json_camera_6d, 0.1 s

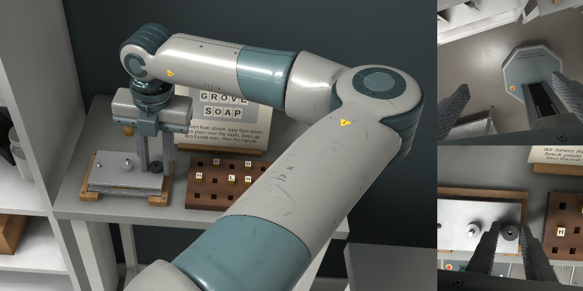R -119 38 874, -6 69 72, 99 14 -5, 32. L -444 -50 541, -6 70 72, 98 17 -9, 128. Camera 1611, 6 -69 -72
{"right": {"position": [-0.119, 0.038, 0.874], "rotation": [0.137, -0.709, 0.692, 0.989, 0.138, -0.054], "gripper": 0.032}, "left": {"position": [-0.444, -0.050, 0.541], "rotation": [0.188, -0.698, 0.691, 0.981, 0.173, -0.092], "gripper": 0.128}}

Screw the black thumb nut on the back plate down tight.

{"right": {"position": [-0.120, 0.038, 0.874], "rotation": [0.139, -0.709, 0.692, 0.989, 0.139, -0.056], "gripper": 0.000}, "left": {"position": [-0.444, -0.050, 0.541], "rotation": [0.186, -0.698, 0.692, 0.981, 0.171, -0.091], "gripper": 0.128}}
